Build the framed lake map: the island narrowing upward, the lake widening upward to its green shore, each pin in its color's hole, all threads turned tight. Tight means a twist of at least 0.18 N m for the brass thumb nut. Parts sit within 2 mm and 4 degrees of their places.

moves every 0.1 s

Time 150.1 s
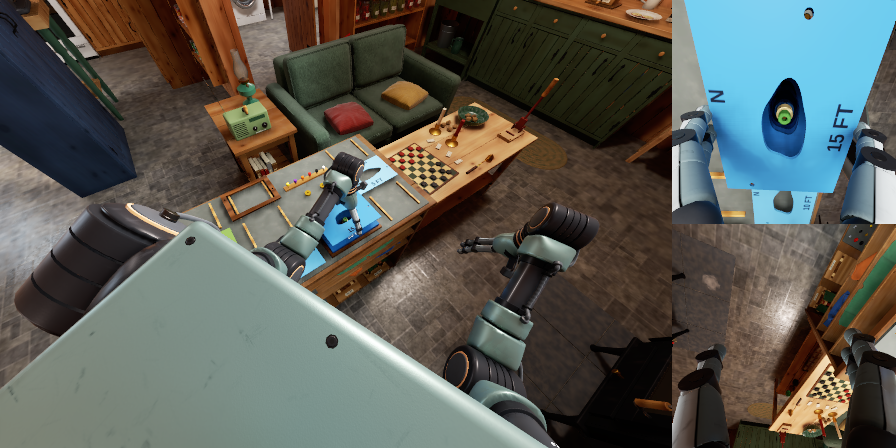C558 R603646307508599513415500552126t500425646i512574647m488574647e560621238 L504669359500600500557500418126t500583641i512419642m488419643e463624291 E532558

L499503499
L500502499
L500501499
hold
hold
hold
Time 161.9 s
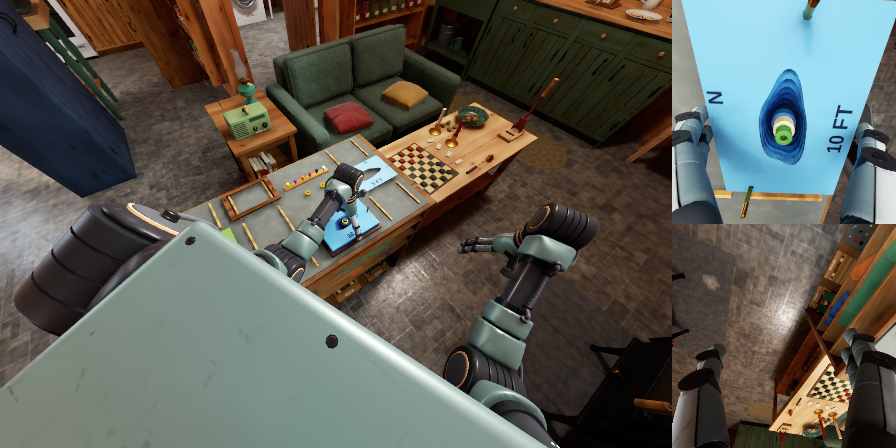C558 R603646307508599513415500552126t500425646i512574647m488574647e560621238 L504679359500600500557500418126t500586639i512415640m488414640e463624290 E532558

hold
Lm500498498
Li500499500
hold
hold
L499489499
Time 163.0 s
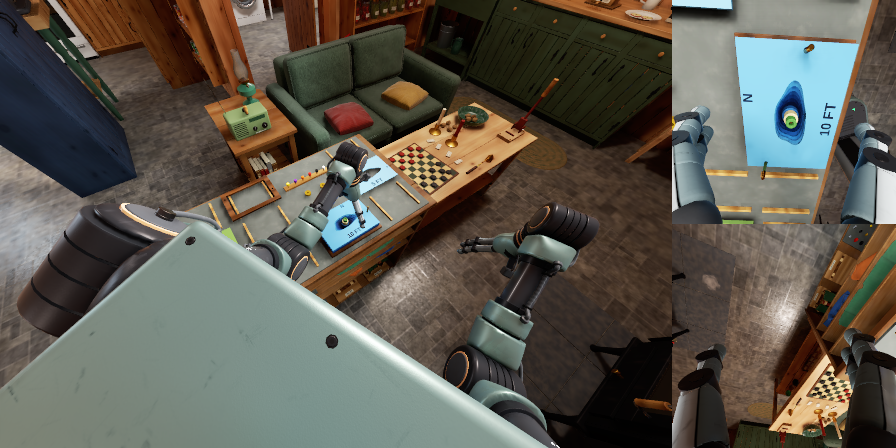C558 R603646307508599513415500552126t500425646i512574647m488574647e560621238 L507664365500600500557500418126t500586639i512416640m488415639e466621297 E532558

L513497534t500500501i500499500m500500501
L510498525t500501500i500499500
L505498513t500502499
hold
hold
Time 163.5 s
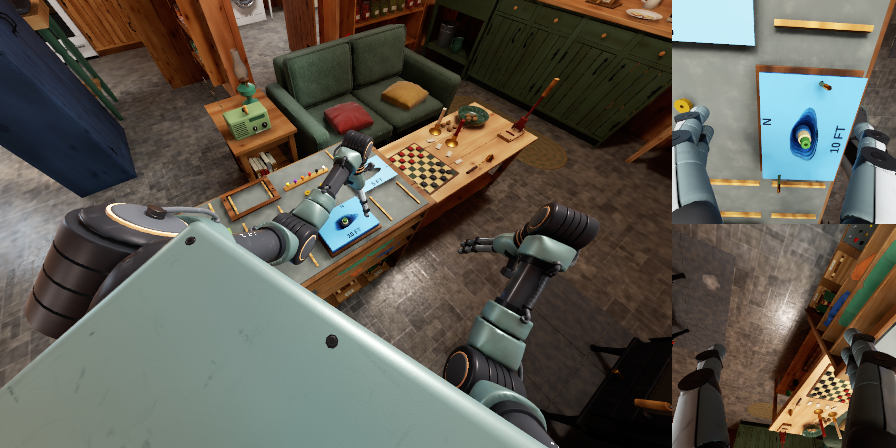C559 R603646307508599513415500552126t500425646i512574647m488574647e560621237 L510663374500600500557500418126t500586639i512415640m488415640e470615306 E532558

hold
hold
B504497503
B511491508
B520484515
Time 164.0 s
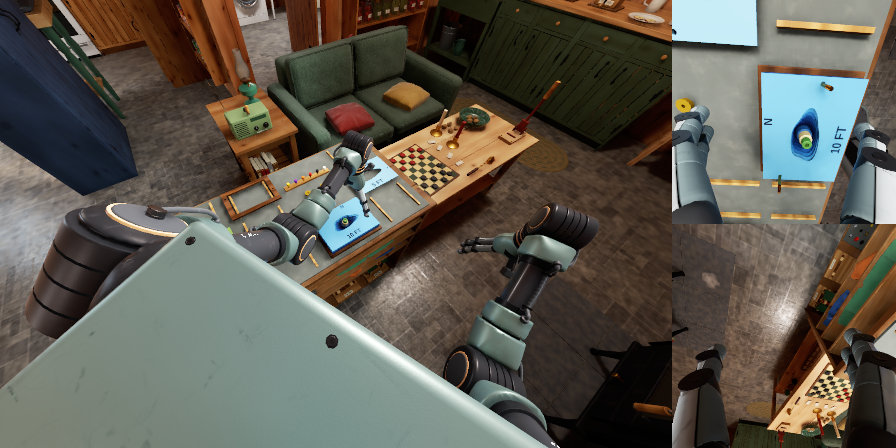C558 R604645307508599513415500552126t500425646i512574647m488574647e560621238 L511663375500600500557500418126t500586639i512415640m488415640e471615306 E532558

B528478520
B535473526
B542468531
B548464535
B551462537
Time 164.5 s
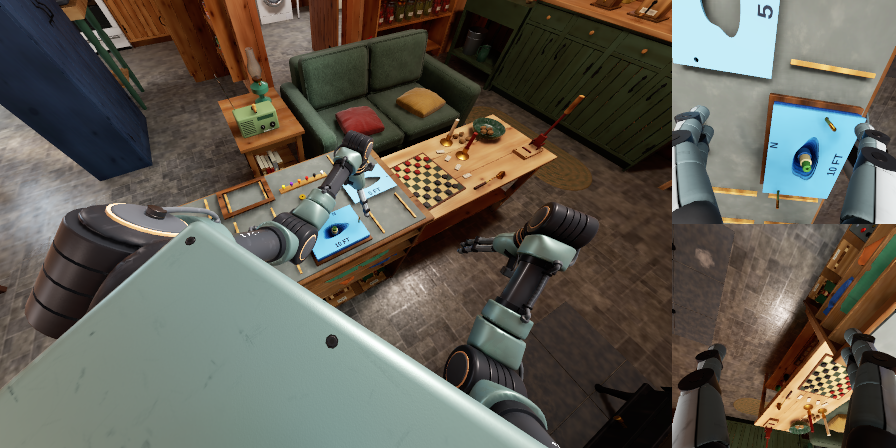C558 R603646307508599513415500552126t500425646i512574647m488574647e557621236 L511663375500600500557500418126t500586639i512415640m488415640e469615305 E532558

B555460540
B558457543
B559457543
B558457543
B558457543
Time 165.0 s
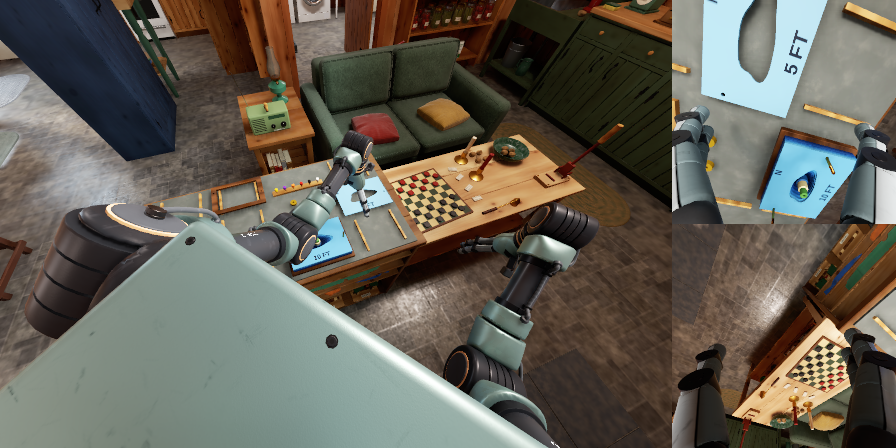C558 R603646307508599513415500552126t500425646i512574647m488574647e556621236 L510663374500600500557500418126t500586639i512415640m488415640e468615305 E532558

B553460539
B549463536
B544467533
B538471529
B531476523
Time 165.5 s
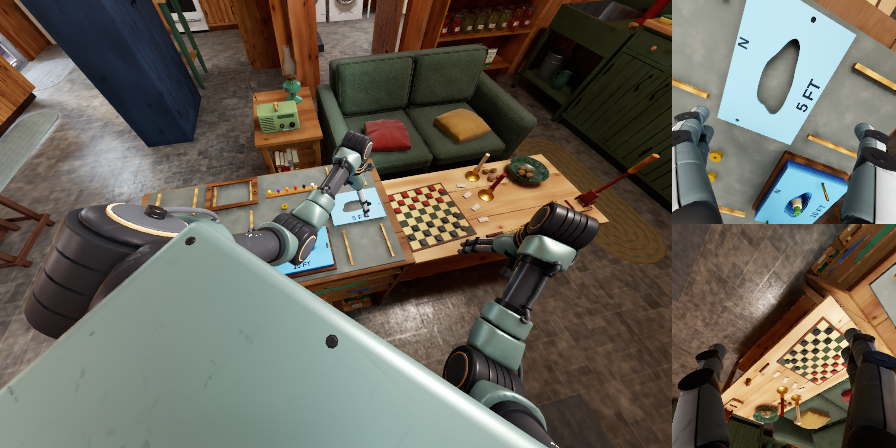C559 R602646307508599513415500552126t500425646i512574647m488574647e557621236 L510663374500600500557500418126t500586639i512415640m488415640e468615305 E532558

B524481518
B516488512
B508494506
hold
hold
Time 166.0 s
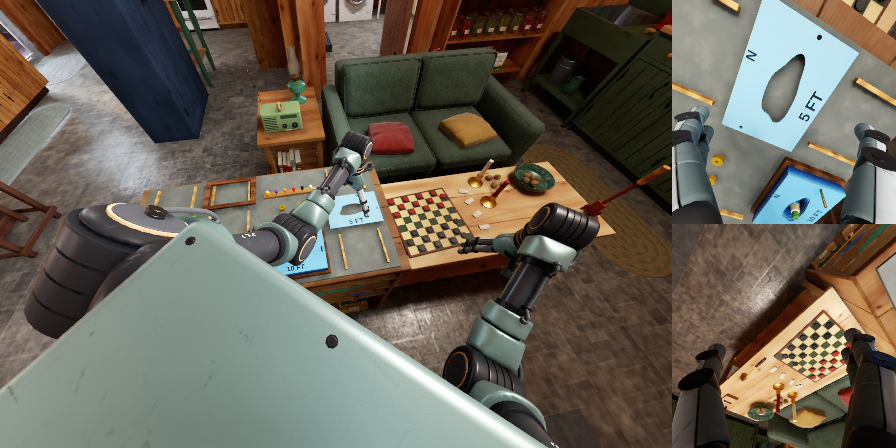C559 R603646307508599513415500552126t500425646i512574647m488574647e559621237 L510663374500600500557500418126t500586639i512415640m488415640e470615305 E532558

hold
hold
hold
hold
hold
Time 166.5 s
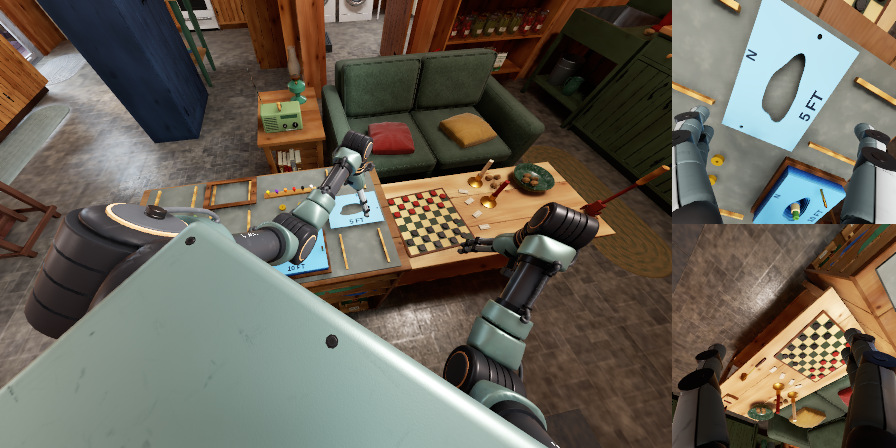C559 R603646307508599513415500552126t500425646i512574647m488574647e559621237 L510663374500600500557500418126t500586639i512415640m488415640e470615306 E532558

hold
hold
hold
L502507501
L504516504500502500500
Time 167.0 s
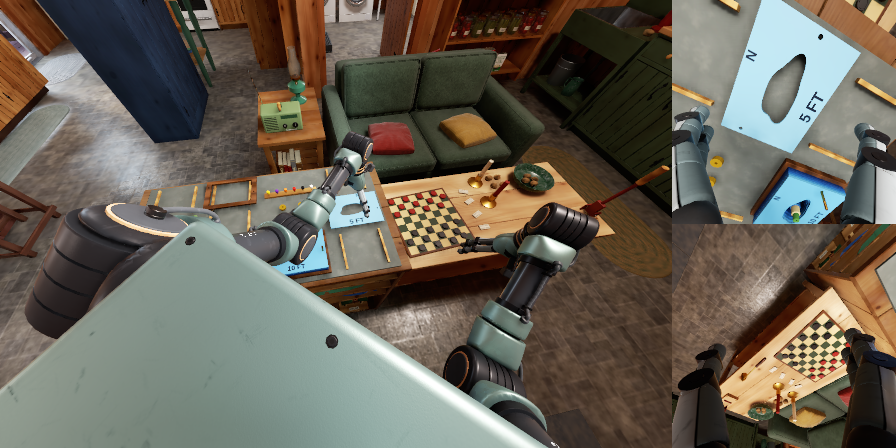C558 R603646307508599513415500552126t500425646i512574647m488574647e560621238 L511666375500600500556500417126t500586639i512415640m488415640e470615306 E532558

L505522506500512500500
L506524507500522500500
L505521505500528500500
L503517503500527499500
L502513501501518499500
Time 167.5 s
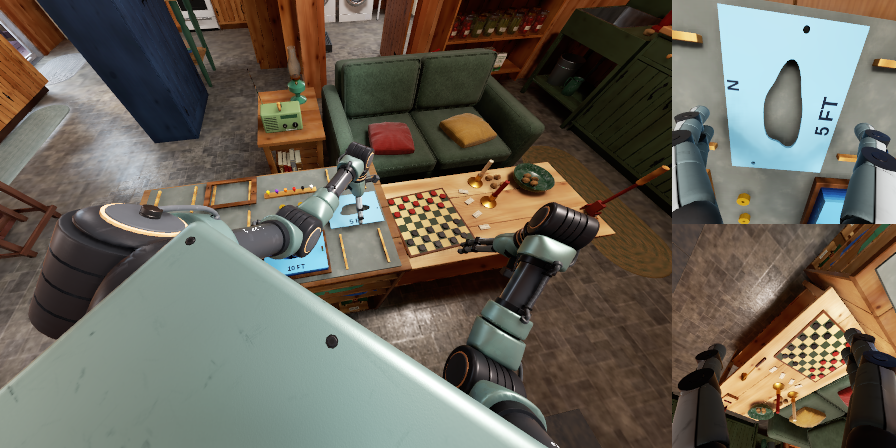C559 R603646307508599513415500552126t500425646i512574647m488574647e560621237 L513677378500600499521499402126t500586639i512415640m488415640e473611309 E532558

L500510500
hold
hold
L500499499
hold
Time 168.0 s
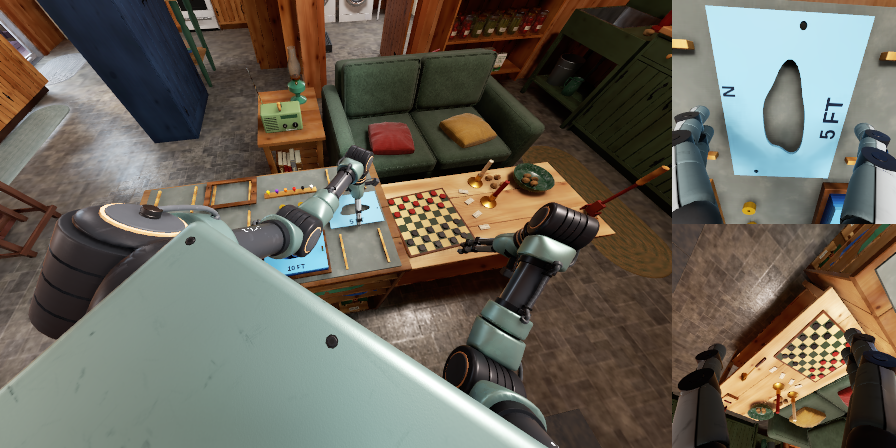C559 R603646307508599513415500552126t500425646i512574647m488574647e560621238 L513679378500600500518500402126t500586639i512415640m488415640e473611309 E532558

hold
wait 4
L499502499
L499506498501500500500
L499508498
L500509498
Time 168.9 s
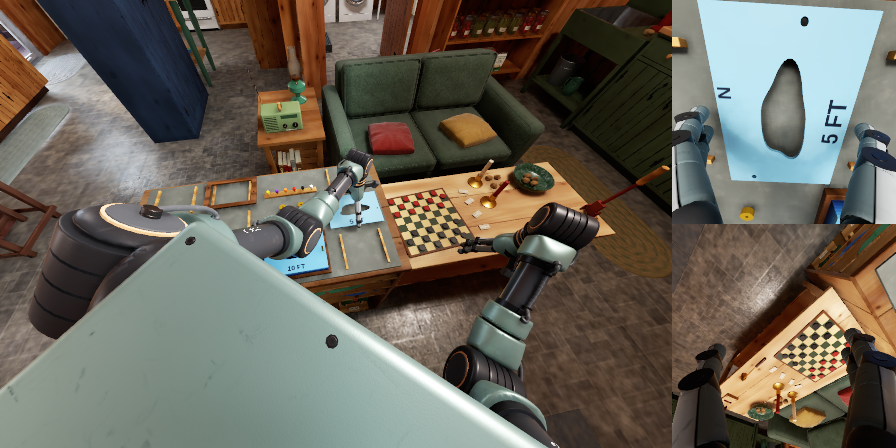C559 R603646307508599513415500552126t500425646i512574647m488574647e560621238 L513682378500600501518501402126t500586639i512415640m488415640e473612309 E532558

L500508499
L500507499
L499505499
L499503499
hold
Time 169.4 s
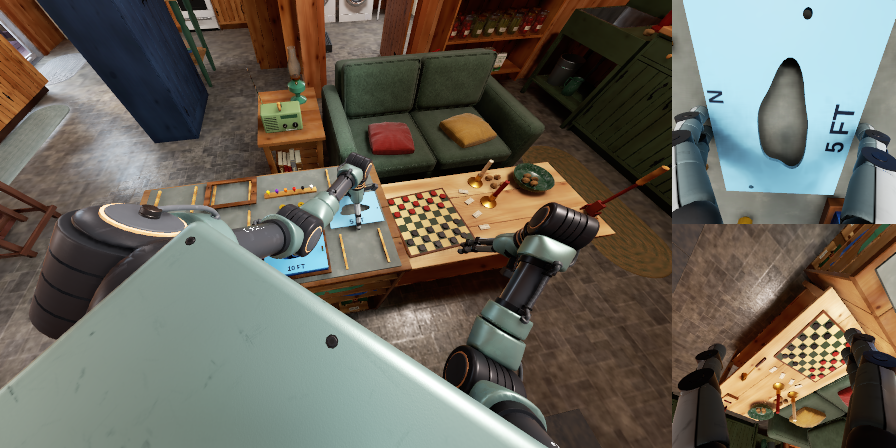C559 R603646307508599513415500552126t500425646i512574647m488574647e560621238 L513685378500600501518501402126t500586639i512415640m488415640e474611309 E532558

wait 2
Lt500494504i500507504m500508505
hold
Lt500494504m500508505
Lt500497501i500501500m500504501
Lt500493503i500503501m500506502
L500500499t500489504i500506502m500509503
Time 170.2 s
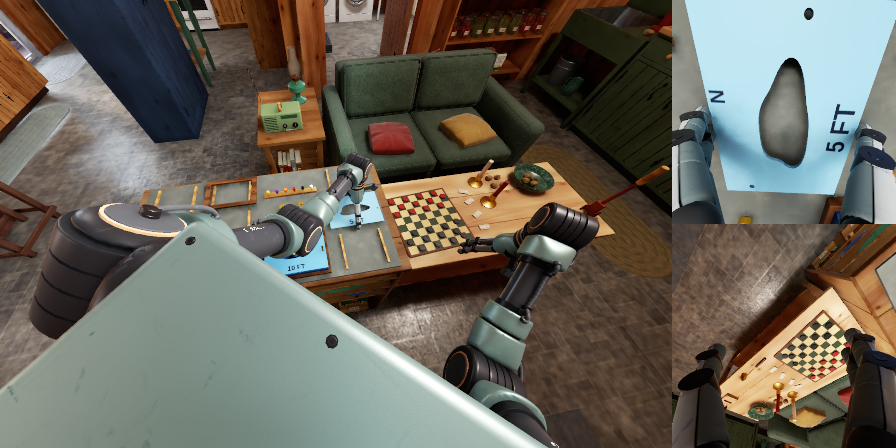C558 R603646307508599513415500552126t500425646i512574647m488574647e560621238 L513685378500600501518501402126t500584640i512418642m488418643e474611309 E532558

L500499499t500489505i500507503
L500498499m500509504
L500497499
L500496499
L500494499
L499491499
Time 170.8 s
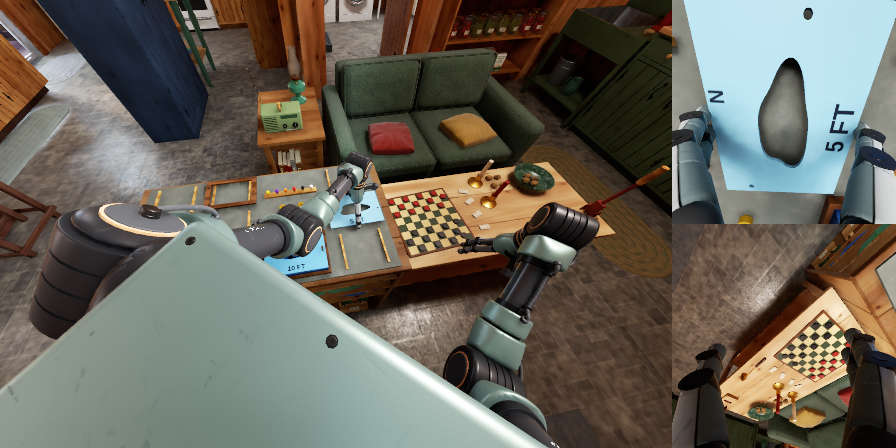C559 R603646307508599513415500552126t500425646i512574647m488574647e560621237 L513684378500600501518501402126t500583641i512418642m488418642e474611309 E532558

L498484498
L497475497
L493465493
L487458487
L477464478
